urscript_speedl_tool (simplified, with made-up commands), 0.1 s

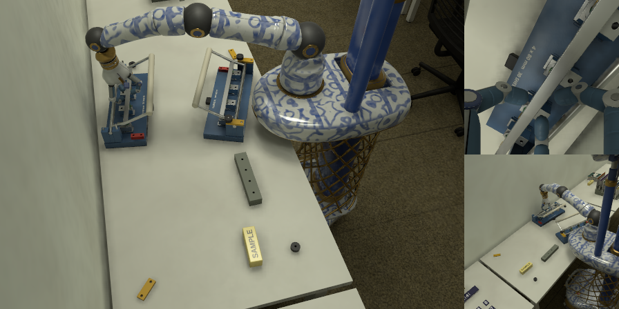R -375 1068 1117, 15 99 7, -98 15 -9, 35, tips 0 -26 132, 22 12 133, -22 13 133. Base. Camera 1158, 0 78 62, 100 0 0

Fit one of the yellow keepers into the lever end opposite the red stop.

speedl(in_tool([-0.004, -0.016, -0.085, 0.00, 0.00, 0.00]), a=5)
rq_move(194)
set_thumb([0.000, 0.000, 0.000])
set_index([0.000, 0.000, 0.000])
set_middle([0.000, 0.000, 0.000])
set_base([0.000, 0.000, 0.00])
